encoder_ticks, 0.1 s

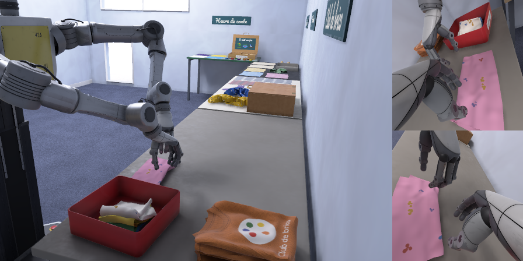R joints 72 34 -92 90 65 -33 22, 667 15 88, -3 -3 -100, 50 86 -4, 47, tips 13 19 134, 25 83 135, 6 83 135, -12 83 131. L joints 82 56 -123 107 19 -12 72, 593 157 89, -3 3 -100, -60 80 4, 47, tips 13 -19 134, 25 -82 135, 7 -82 135, -11 -83 131. Torso joints 783. Base. Camera 1107 -946 586, -30 90 -33, 95 33 3
2870,2436,1003,3069,2791,1672,2296,47,13,19,134,25,83,135,6,83,135,-12,83,131,2983,2689,650,3264,2263,1915,2872,47,13,-19,134,25,-82,135,7,-82,135,-11,-83,131,783,0,0,2048

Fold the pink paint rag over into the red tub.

2891,2428,991,3058,2910,1708,2131,48,14,19,134,25,83,135,6,83,135,-12,83,131,2991,2685,633,3267,2239,1973,2821,47,14,-19,134,25,-82,135,7,-82,135,-11,-83,131,783,0,0,2048
